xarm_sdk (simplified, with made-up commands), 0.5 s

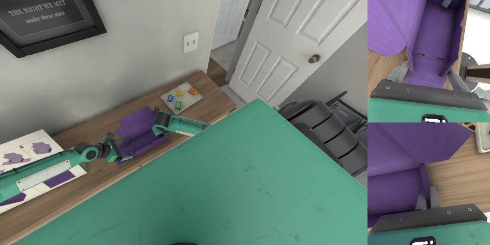R 475 -117 24, 24 0 -97, 1 -100 0, 9. L 481 112 35, 4 -55 -84, -100 -8 1, 98. Base. Camera 109 -34 767, 41 -26 -87, -53 -85 0
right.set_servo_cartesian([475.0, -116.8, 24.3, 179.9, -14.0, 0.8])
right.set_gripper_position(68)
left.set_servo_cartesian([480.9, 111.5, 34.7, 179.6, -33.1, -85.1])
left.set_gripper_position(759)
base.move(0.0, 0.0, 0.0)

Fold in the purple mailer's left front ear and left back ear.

right.set_servo_cartesian([473.3, -117.3, 17.2, 179.8, -12.0, 0.8])
right.set_gripper_position(1)
left.set_servo_cartesian([476.9, 79.9, 36.1, 185.4, -22.3, -90.1])
left.set_gripper_position(343)
